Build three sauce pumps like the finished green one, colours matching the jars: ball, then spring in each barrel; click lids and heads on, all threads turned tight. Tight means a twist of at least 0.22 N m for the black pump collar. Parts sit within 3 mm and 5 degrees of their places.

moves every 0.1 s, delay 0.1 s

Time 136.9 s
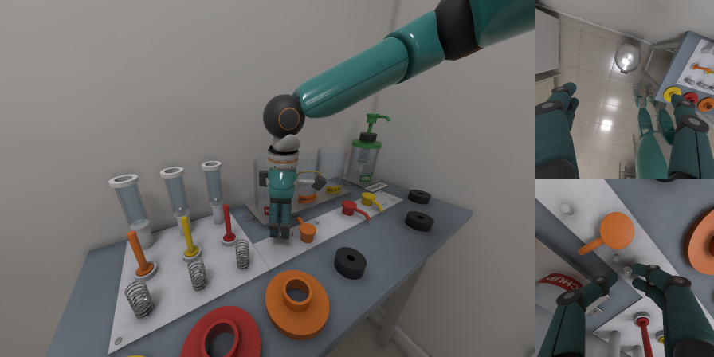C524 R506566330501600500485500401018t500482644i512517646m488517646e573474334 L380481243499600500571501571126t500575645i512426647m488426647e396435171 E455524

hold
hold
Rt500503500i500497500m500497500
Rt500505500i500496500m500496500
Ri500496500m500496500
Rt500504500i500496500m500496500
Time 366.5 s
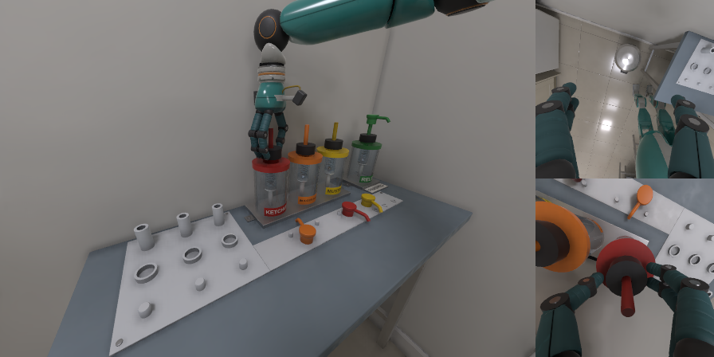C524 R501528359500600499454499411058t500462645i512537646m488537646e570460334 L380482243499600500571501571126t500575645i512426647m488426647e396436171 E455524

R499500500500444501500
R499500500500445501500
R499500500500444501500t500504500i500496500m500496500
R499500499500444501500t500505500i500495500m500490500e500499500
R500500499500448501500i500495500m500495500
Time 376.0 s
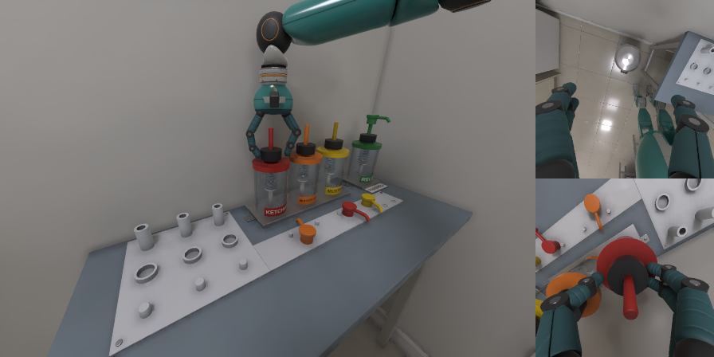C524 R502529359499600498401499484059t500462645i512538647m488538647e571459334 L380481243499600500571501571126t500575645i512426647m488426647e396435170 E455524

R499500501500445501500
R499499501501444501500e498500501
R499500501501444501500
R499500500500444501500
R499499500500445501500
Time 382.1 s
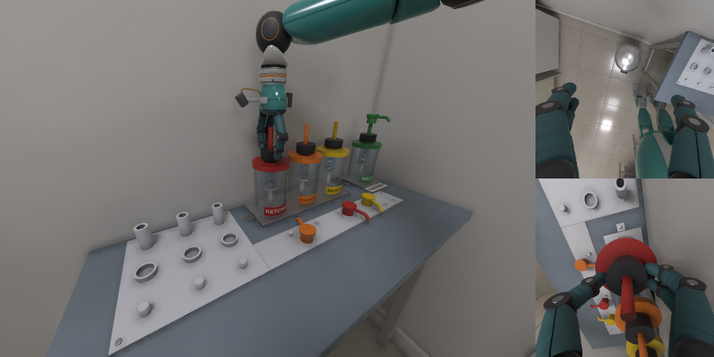C524 R501529358499600499464501593051t500466645i512535647m488534647e571457334 L380481243499600500571501571126t500575645i512426647m488426647e396435171 E455524

Ri500502500
Rt500498500
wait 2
Rt500499501
hold
R500498500
R500497500
R500492500
R500487500
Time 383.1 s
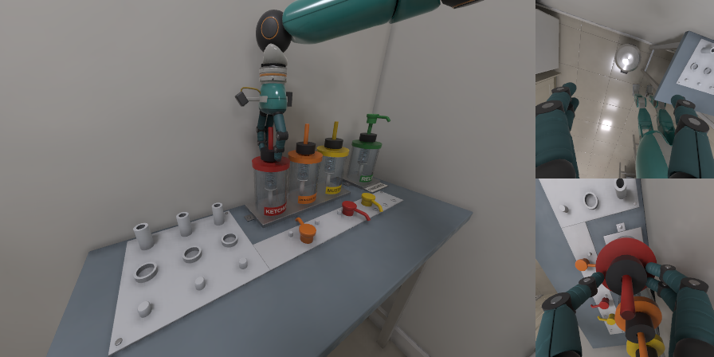C524 R501529358499600498464501593057t500462646i512537647m488536647e571457334 L380481243499600500571501571126t500575645i512426647m488426647e396435171 E455524

R502482500
R506477500500498500500
R515469501500493500500
R524463501500487500500
R536468502500484499500
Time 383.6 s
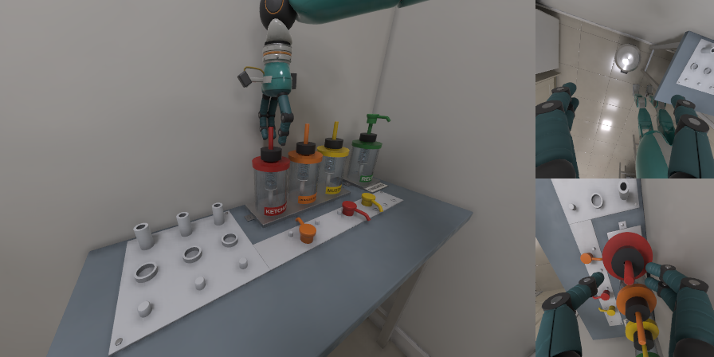C524 R504518358499600499460501591057t500462646i512537647m488536647e575453332 L380481243499600500571501571126t500575645i512426647m488426647e396435171 E455524

R546480502500483499500t500504500i500496500m500496500
R552492503500483500500t500505499
R554502503500483500500t500518496i500486498m500486498
R554509503500483500500t500505499i500496499m500496499
R553515503500483499500t500497501i500501500m500501500
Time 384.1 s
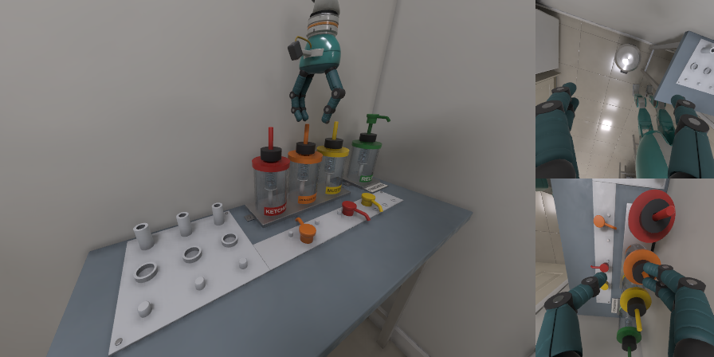C524 R528509360499600499434500575044t500470645i512531646m488531646e594448323 L380481243499600500571501571126t500575645i512426647m488426647e396435171 E455524

R550519503500483499500m500505501
R549523503500483500500
R547526504500483500500
R545530505500483500500
R540536506501483500500
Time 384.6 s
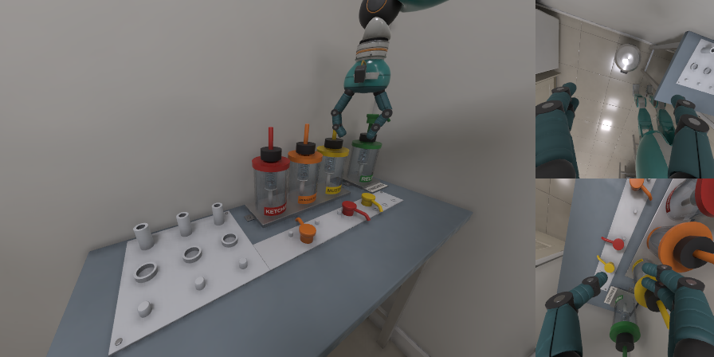C524 R555520362500600499414500551047t500467646i512532646m488532647e607444311 L380481243499600500571501571126t500575645i512426647m488426647e396435171 E455524

R535541506501483500500
R528545506500482499500
R521547507500483499500
R514546506501489500500
R508540505501495500500
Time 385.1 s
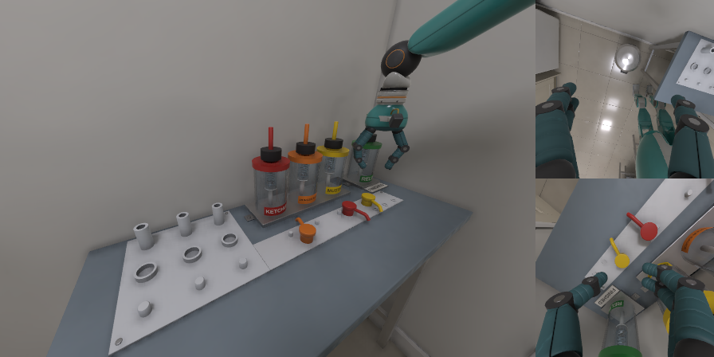C524 R573542365500600500402501521048t500467646i512532646m488532647e608446311 L380481243499600500571501571126t500575645i512426647m488426647e396435171 E455524

R504530504
R502520503
R501511501500500500500
R500506500
R499504500
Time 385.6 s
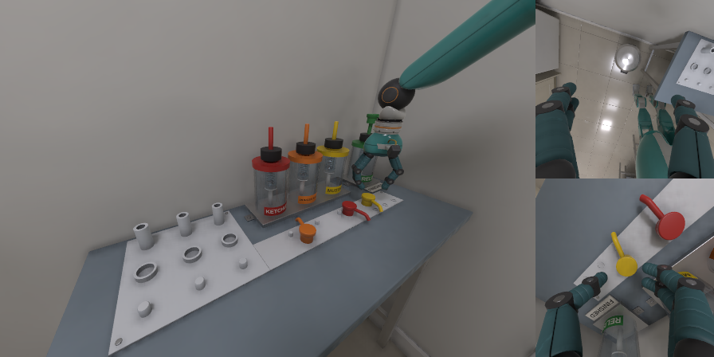C524 R575557367500600500401500517048t500467646i512532646m488532647e604451316 L380481243499600500571501571126t500575645i512426647m488426647e396435171 E455524

hold
R500501500
hold
hold
hold
R499507500t500503500i500498500m500498500
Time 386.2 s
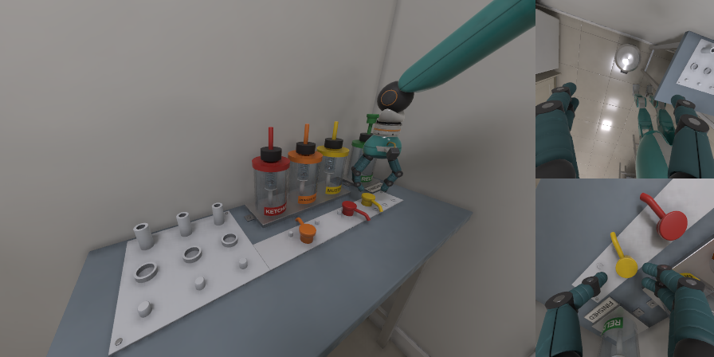C524 R575558367500600500401500517048t500467646i512532646m488532647e604452317 L380481243499600500571501571126t500575645i512426647m488426647e396435171 E455524

R499514500t500511498i500493499m500492499
R499517500t500505499i500497500m500496499
R500515501500499501500t500512497i500490498m500490498
R500511500t500503501i500497501m500496501
R500505500500500500500i500497501
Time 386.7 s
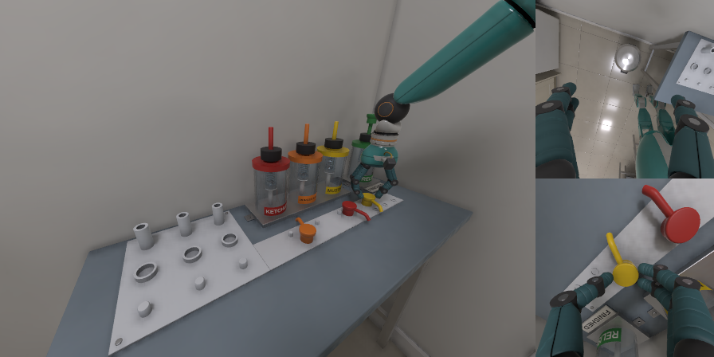C524 R575565367500600500401500516030t500477644i512525645m488524645e602455319 L380481243499600500571501571126t500575645i512426647m488426647e396435171 E455524

Rt500504500i500497500m500496500
Rt500520492i500485495m500485495
Rt500533483i500475490m500475489
Rt500534481i500473489m500473488
R500499500t500534481i500472489m500471488
R500493500
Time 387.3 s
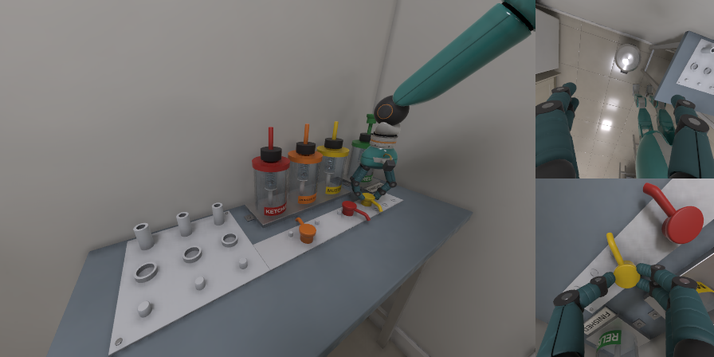C524 R575565367500600500401500516026t500479644i512523646m488523646e602456320 L380481243499600500571501571126t500575645i512426647m488426647e396435171 E455524

R500485500
R499477501500498500500
R497470502500496500500
R495460505500494500500
R494452507500493500500
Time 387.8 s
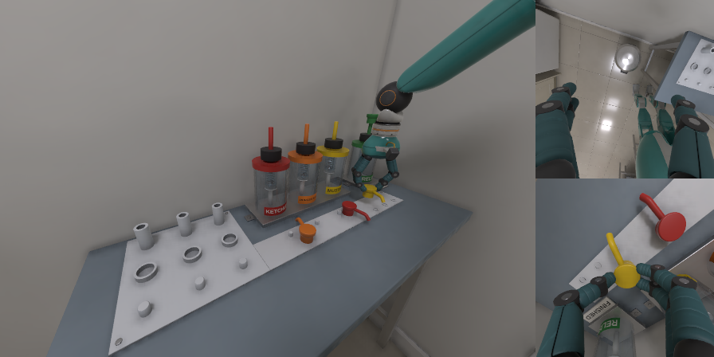C524 R574556368500600500401500513026t500480644i512523646m488523646e604451317 L380481243499600500571501571126t500575645i512426647m488426647e396435171 E455524

R492448508500492500500
R489447509500492500500
R486448512499492500500
R484449515499492500500
R480453518500492500500
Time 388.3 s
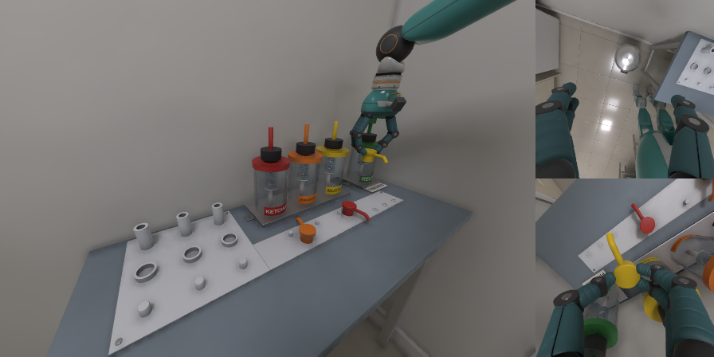C524 R569529372500600500400500499026t500480644i512523646m488523646e607445312 L380481243499600500571501571126t500575645i512426647m488426647e396435171 E455524

R477455520500492500500
R474458523500492500500
R472463524500492500500
R474473521500494500500
R479484517500496500500e475503517
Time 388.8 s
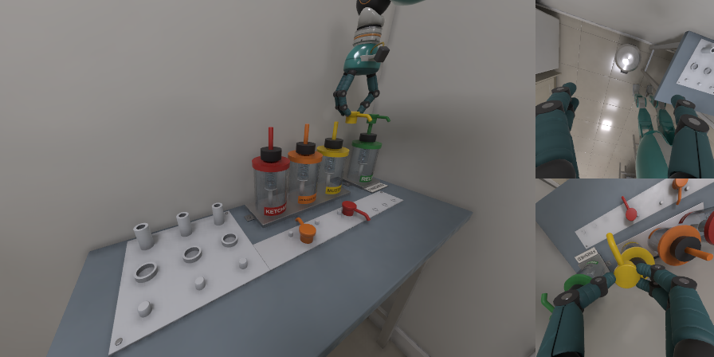C524 R557505383499600500401499484026t500480644i512523646m488523646e598448320 L380481243499600500571501571126t500575645i512426647m488426647e396435171 E455524

R487497511500497499500
R493505506
R498512502
R500507501
R501503500
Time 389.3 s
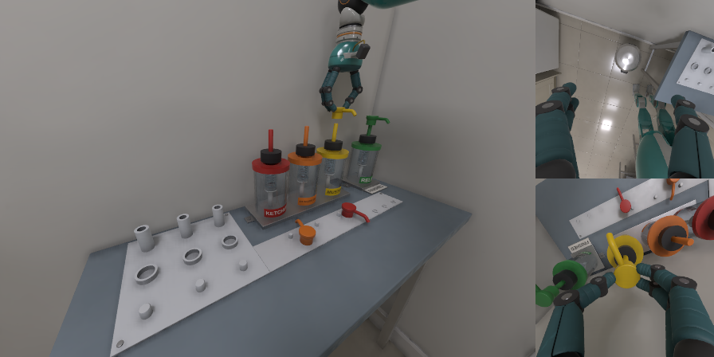C524 R550505388500600499402500479026t500480644i512523646m488523646e590451326 L380483243499600500571501571126t500575645i512426647m488426647e396436171 E455524

R500502499
hold
hold
hold
R501504500
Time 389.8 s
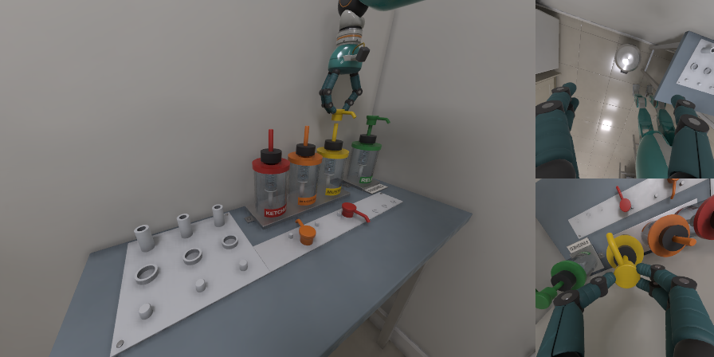C524 R550506388500600500402500479026t500480644i512523646m488523646e590452325 L380482243499600500571501571126t500575645i512426647m488426647e396436171 E455524

R501507501
R500509500500500501500
R500509500501500501500
R501509500501501502500
R501510499501501503500
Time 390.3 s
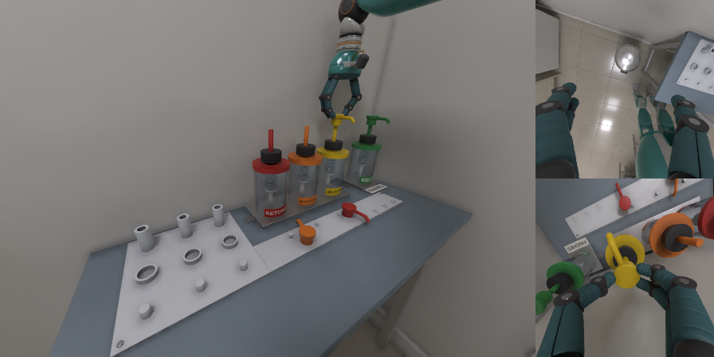C524 R550509388499600501402499479026t500480644i512523646m488523646e591452325 L380482243499600500571501571126t500575645i512426647m488426647e396436171 E455524

R501513499
R501514500
R500516500
R500519500
hold
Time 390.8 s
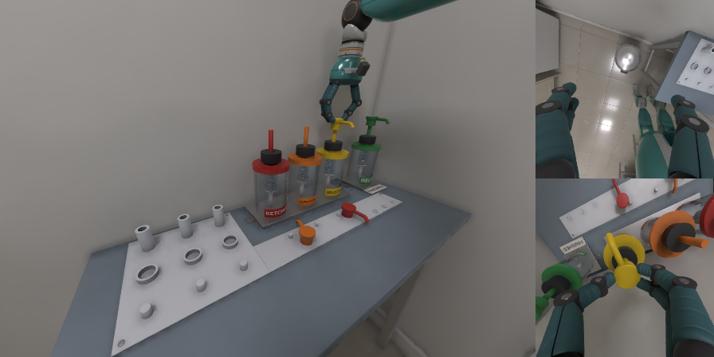C524 R551512389496600502402497480026t500480643i512523646m488523646e593453325 L380483243499600500571501571126t500575645i512426647m488426647e396436171 E455524

R500515500
hold
hold
R500507500
R500501500t500526488i500478492m500478492
R499500501t500509497i500492498m500492498
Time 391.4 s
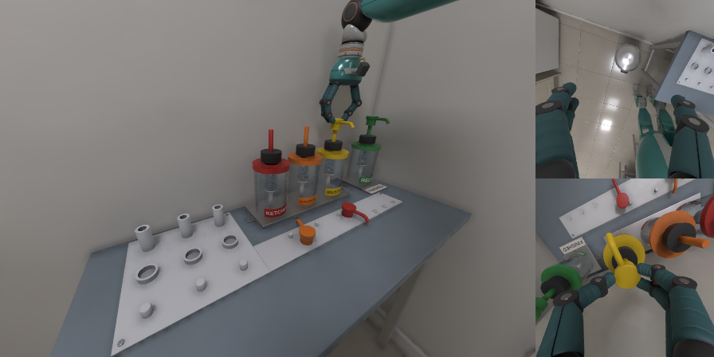C524 R551512389496600502402497480026t500480643i512523646m488523646e593452325 L380483243499600500571501571126t500575645i512426647m488426647e396436171 E455524

R500500500t500499500i500501500m500501500
Rt500498500i500502500m500502500
Rt500498500i500503500m500503500
Rt500497500i500504500m500504500
Rt500493501i500506500m500505500
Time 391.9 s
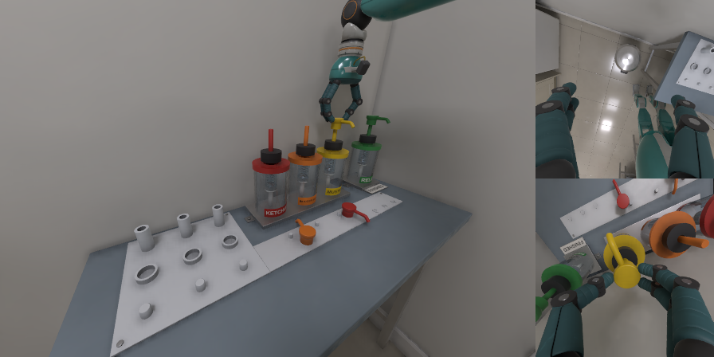C524 R551512388497600501402497480032t500477644i512526646m488526646e593452324 L380482243499600500571501571126t500575645i512426647m488426647e396436171 E455524

Rt500493501i500504500
hold
Rt500497501
Ri500500501
R500500500
R500498500
R500492500
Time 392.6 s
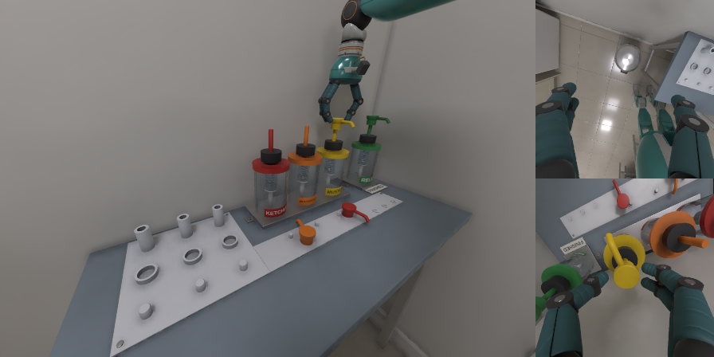C524 R551512388497600501402497480045t500468645i512531647m488531646e593452324 L380482243499600500571501571126t500575645i512426647m488426647e396436171 E455524

R500487500
R498486497500499500500
R496488493500497499500
R490492483500494499500
R484498473500490500500t500498500i500501499m500501500
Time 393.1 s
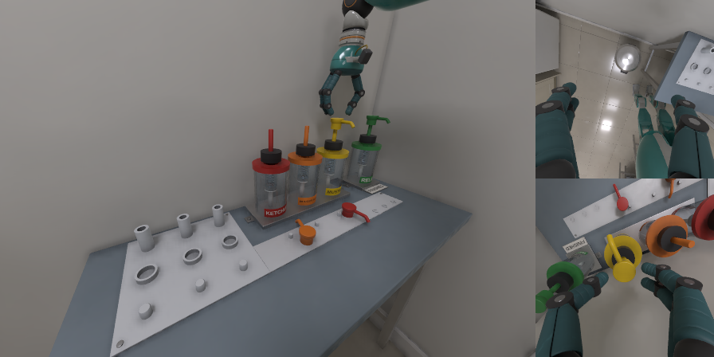C524 R550506387497600501402497478045t500468645i512531647m488531646e593451324 L380482243499600500571501571126t500575645i512426647m488426647e396436171 E455524

R481509464500487500500
R479519459500486499500t500499500i500501500
R479526459499485500500
R479529460499485500500
R480532462499485500500
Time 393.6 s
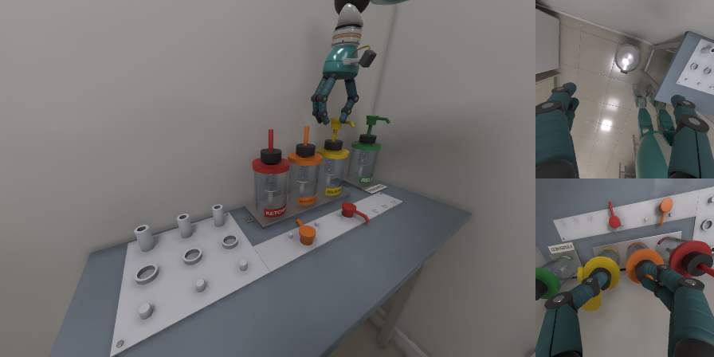C524 R540512368498600501410498456047t500467645i512532647m488531646e599449320 L380482243499600500571501571126t500575645i512426647m488426647e396436171 E455524

R481533463500485500500
R481534463500485500500
R481535464499485499500e493506506
R483537465499485499500
R483538467500484500500
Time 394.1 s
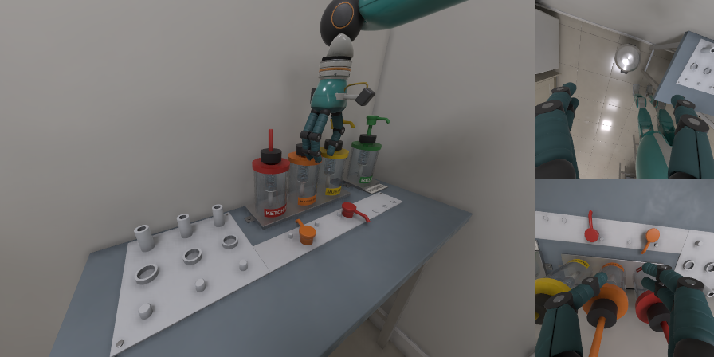C524 R530529348499600501426499433047t500467645i512532647m488531646e598451321 L380482243499600500571501571126t500575645i512426647m488426647e396436171 E455524

R485538470500485500500
R488541472499486500500
R491538478499488500500
R493531485500490500500
R496522491500493500500
